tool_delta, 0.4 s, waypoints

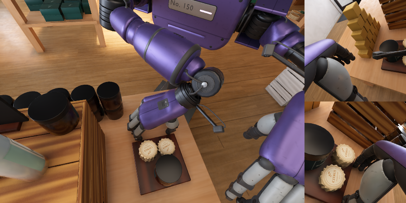R 41 601 263, 0 100 4, -99 1 -16, 109, tips 23 15 217, 36 149 219, 7 151 219, -22 152 213, -47 152 192. L 289 422 103, 1 100 0, 52 0 85, 168, tips 26 19 216, 37 -183 218, 7 -183 219, -22 -184 213, -49 -181 180. Camera 631, 4 81 59, 100 -5 0

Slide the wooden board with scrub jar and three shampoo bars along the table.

R520504500499504500502t503499500i500502500m500500500r500500500l499504499 L500500500500500500500
